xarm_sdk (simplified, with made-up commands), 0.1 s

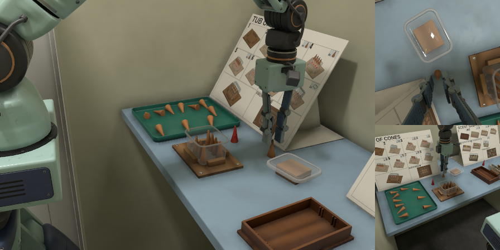R 584 76 59, 0 0 -100, -100 -6 0, 22. Camera 128 -667 476, 28 86 -42, 95 -31 0
arm.set_servo_cartesian([584.0, 76.3, 58.9, -180.0, -0.1, -86.3])
arm.set_gripper_position(133)

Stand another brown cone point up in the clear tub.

arm.set_servo_cartesian([584.1, 76.3, 57.9, -180.0, -0.2, -86.4])
arm.set_gripper_position(41)
